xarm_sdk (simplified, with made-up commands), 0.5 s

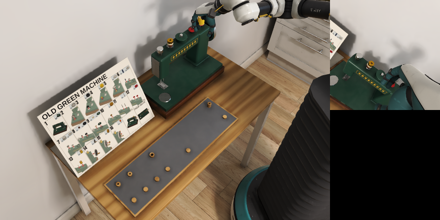R 401 -480 371, 0 0 -100, 54 -84 0, 41, tips 15 19 124, 24 75 125, 6 74 125, -10 40 66, -21 39 59. Base. Camera 818 476 1222, -16 -58 -80, -96 26 0
arm.set_servo_cartesian([401.2, -480.4, 371.3, -179.9, 0.0, 32.4])
arm.set_gripper_position(360)
arm.move_thumb(14.7, 18.9, 124.4)
arm.move_index(24.1, 74.7, 125.4)
arm.move_middle(5.8, 74.4, 125.4)
arm.move_ring(-10.1, 40.2, 65.7)
arm.move_little(-21.2, 38.9, 59.2)
base.move(0.0, 0.0, 0.0)

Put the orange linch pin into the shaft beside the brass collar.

finish()
